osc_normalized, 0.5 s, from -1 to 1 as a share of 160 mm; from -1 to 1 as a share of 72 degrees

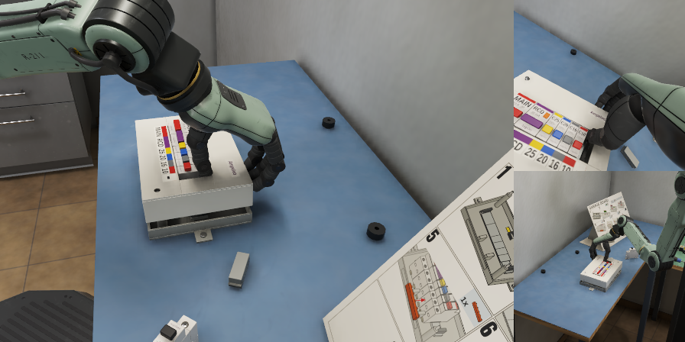R 225 -482 78, 7 14 -99, 69 -72 -6, 46, tips 19 22 149, 28 87 150, 5 87 150, -16 87 146. Base. Camera -196 -732 451, 71 35 -61, 46 -89 3

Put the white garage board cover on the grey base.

[0.000, -0.005, -0.093, 0.022, -0.025, 0.000, 0.46, 0.000, 0.000, 0.000, 0.000, 0.000, 0.000, 0.000, 0.000, 0.000, 0.000, 0.000, 0.000, 0.000, 0.000, 0.000]
